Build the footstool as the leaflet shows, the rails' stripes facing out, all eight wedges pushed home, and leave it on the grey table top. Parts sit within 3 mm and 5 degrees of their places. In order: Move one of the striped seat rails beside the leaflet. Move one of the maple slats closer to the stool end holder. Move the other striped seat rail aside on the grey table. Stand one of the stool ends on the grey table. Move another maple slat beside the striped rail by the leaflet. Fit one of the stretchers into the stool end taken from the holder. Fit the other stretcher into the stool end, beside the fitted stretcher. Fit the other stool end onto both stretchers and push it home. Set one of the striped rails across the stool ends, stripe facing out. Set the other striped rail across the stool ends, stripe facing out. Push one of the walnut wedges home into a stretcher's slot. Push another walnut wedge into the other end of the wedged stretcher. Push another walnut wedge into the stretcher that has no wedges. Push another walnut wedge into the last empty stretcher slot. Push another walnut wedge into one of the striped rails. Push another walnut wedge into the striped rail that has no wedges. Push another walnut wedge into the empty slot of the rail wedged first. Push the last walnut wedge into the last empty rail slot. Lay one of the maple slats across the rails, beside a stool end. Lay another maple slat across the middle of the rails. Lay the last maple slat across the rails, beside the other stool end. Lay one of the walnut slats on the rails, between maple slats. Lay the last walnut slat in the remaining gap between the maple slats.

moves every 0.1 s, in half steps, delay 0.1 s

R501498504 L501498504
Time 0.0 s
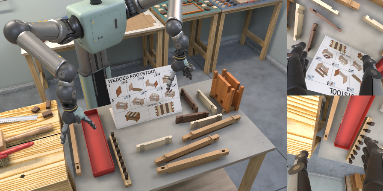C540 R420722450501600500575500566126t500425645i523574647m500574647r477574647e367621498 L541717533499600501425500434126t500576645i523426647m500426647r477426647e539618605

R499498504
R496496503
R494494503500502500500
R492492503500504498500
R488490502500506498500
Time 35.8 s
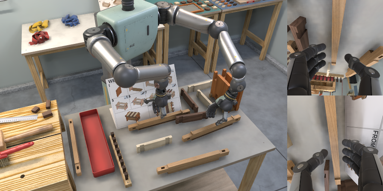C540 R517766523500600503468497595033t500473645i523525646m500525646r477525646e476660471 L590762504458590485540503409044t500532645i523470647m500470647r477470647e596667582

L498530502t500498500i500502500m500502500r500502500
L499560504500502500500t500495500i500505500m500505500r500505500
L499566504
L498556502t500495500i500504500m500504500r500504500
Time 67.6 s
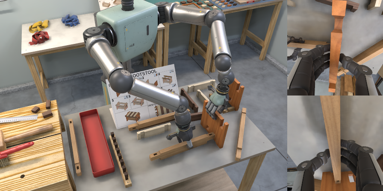C540 R549774472518598512462496592016t500483644i523517647m500517646r477517646e471665469 L588745497492600496592509538012t500515644i523486646m500486645r477486646e587647570

R522496511
R524496512
R522496513
R522496511
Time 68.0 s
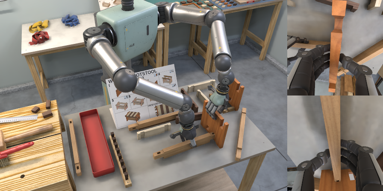C540 R554774474517598512462496592016t500483644i523517647m500517646r477517646e476666471 L588745497492600496592509538012t500515644i523486646m500486645r477486646e587647570

R522496511
R518498509
R513498508 Lm500517492r500516493
R509496505
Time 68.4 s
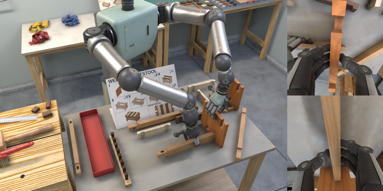C540 R558774476517598512462496592016t500483644i523517647m500517646r477516646e480667474 L588745497492600496592509537012t500515644i523486646m500486645r477486646e587646570

R507496503
hold
hold
hold
R498496502500502500500
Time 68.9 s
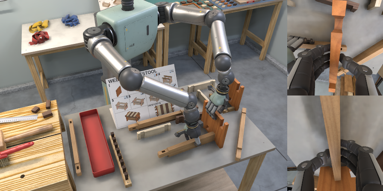C540 R559774476517598512462496592016t500483644i523516647m500517646r477517646e481667475 L588745497492600496592509537012t500515644i523486646m500486645r477486646e587647570

R497498505
R497498505500502500500
R498500502t500516493i500489496m500490497r500490497
R498498500t500506498i500496499m500497499r500497499
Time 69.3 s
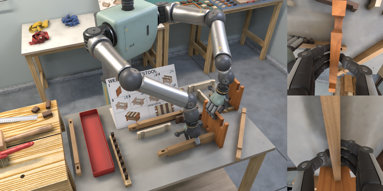C540 R559774477518598512463496593016t500483644i523516647m500517646r477517646e481667475 L588745497492600496592509537012t500515644i523486646m500486645r477486646e587647570

R498496500t500499500i500501500m500501500r500501500
hold
Ri500501500m500501500r500501500
Rt500500499i500501500m500501500r500501500
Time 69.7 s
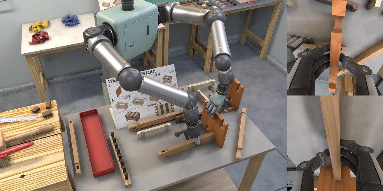C540 R559774477518598512463496593020t500481645i523518647m500518647r477518647e481667474 L588745497492600496592509537012t500515644i523486646m500486645r477486646e587647570

R498494502t500498500i500503500m500503500r500503500
R500476502t500496500i500504500m500504500r500504500
R500456500t500496500e502470498
R498448500
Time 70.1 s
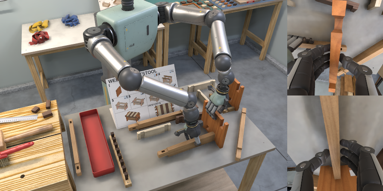C540 R559772477518598512463496593024t500479644i523521647m500521647r477521647e480666474 L588745497492600496592509537012t500515644i523486646m500486645r477486646e587647570

R496454503i500502500
R498474500m500501500
R500490500r500501500
Rt500499501
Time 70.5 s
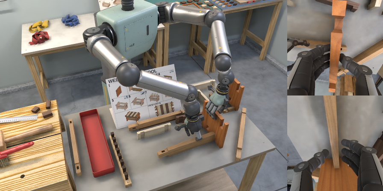C540 R559763477518598512463496593029t500476644i523523647m500523647r477523647e479660473 L588745497492600496592509538012t500515644i523486646m500486645r477486646e587647570

hold
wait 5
R498498500 L498502502
L498498502t500482493i500511496m500513495r500512495
L498496502t500494498i500504499m500505499r500504499
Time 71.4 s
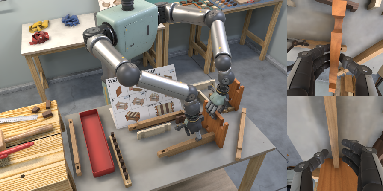C540 R559763477517598512463495593030t500475645i523524647m500523647r477523647e479660473 L588745497492600497592509537012t500515644i523486646m500486645r477486646e587646570

Lt500500499i500499500m500499500r500499500
R496498503 Lt500500499
Lt500500499m500499499
Lt500501500i500499500r500499500
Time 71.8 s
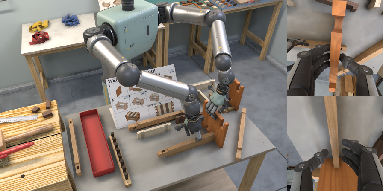C540 R559763477517598512463496593030t500475645i523524647m500523647r477523647e479660473 L588745497492600497592509537016t500517644i523484646m500484646r477484646e587646570

L498494502t500502500i500497500m500497500r500497500
L499472504t500507500i500493500m500492500r500493500
L499450504t500508500m500493501r500493500
L499444504
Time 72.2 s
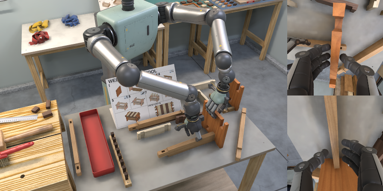C540 R559763476517598512463495593030t500475645i523524647m500523647r477523647e479660473 L588741497492600496592509538024t500521644i523480646m500479646r477480646e587645571

L496448503t500503501i500497501
L496468503
L498490502i500499500
hold
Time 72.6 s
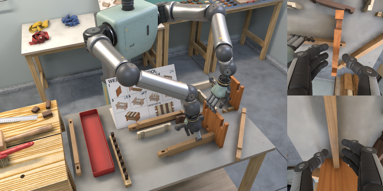C540 R559763477518598512463496593030t500475645i523524647m500523647r477523647e479660473 L587733497492600496592509537032t500526645i523476647m500476646r477476646e587639572

hold
hold
hold
R499482504 L498482502
R501466504 L500468502e489480496
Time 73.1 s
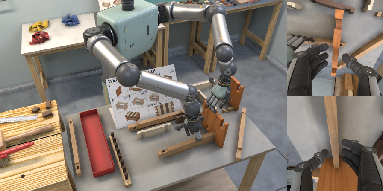C540 R559763477517598512463495593030t500475645i523524647m500523647r477523647e478659473 L588733497492600497592509537032t500526645i523476646m500476646r477476646e587639572

R500462502 L498462502
R498468502 L497468505
R496480503 L498480502
R498492502 L498494502
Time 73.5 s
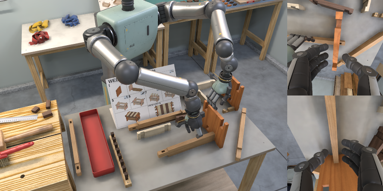C540 R559756477518598512463496593030t500475645i523524647m500523647r477523647e478656472 L588726497492600496592509537032t500526645i523476646m500476646r477476646e586635573

L498498502
hold
B500501499
B497507492
